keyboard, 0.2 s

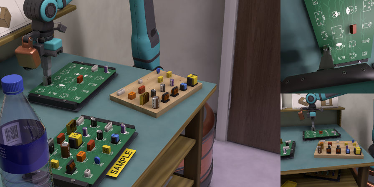R -325 667 1433, -1 100 -1, 92 1 -40, 0. Camera 1582, -1 46 89, 100 2 0

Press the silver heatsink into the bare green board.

> r14
